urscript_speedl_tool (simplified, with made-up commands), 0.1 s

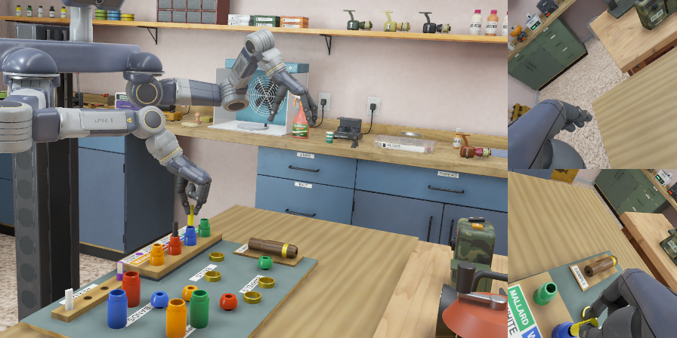R -126 390 1271, -2 100 -1, 99 2 11, 0, tips 16 37 124, 16 54 126, 7 45 63, -10 43 56, -22 42 51. L 116 195 1551, -1 100 0, -95 -1 32, 96, tips 15 12 123, 21 -106 124, 4 -106 125, -13 -107 122, -28 -104 102. Base. Camera 511, 1 22 98, 100 -6 0

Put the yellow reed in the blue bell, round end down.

right: speedl(in_tool([0.004, -0.001, 0.027, 0.00, 0.00, 0.00]), a=5)
right: rq_move(255)
right: set_thumb([0.000, 0.000, 0.000])
right: set_index([0.000, 0.000, 0.000])
right: set_middle([0.000, 0.000, 0.000])
right: set_ring([0.000, 0.000, 0.000])
right: set_little([0.000, 0.000, 0.000])
left: speedl(in_tool([0.000, 0.000, 0.000, 0.00, 0.00, 0.00]), a=5)
left: rq_move(0)
left: set_thumb([0.000, 0.000, 0.000])
left: set_index([0.000, 0.000, 0.000])
left: set_middle([0.000, 0.000, 0.000])
left: set_ring([0.000, 0.000, 0.000])
left: set_little([0.000, 0.000, 0.000])
set_base([0.000, 0.000, 0.00])
